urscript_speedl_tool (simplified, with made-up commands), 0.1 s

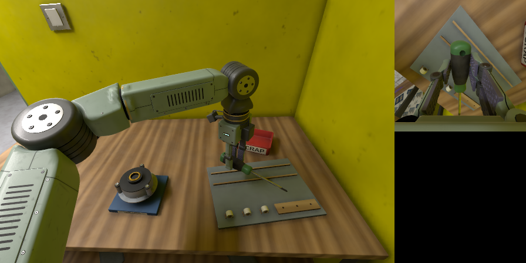R 83 403 407, 1 100 1, 63 -1 77, 32. Base. Camera 511, -3 58 81, 100 6 0

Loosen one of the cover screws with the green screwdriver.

speedl(in_tool([-0.014, -0.053, -0.073, -0.06, -0.08, 1.77]), a=5)
rq_move(217)
set_base([0.000, 0.000, 0.00])
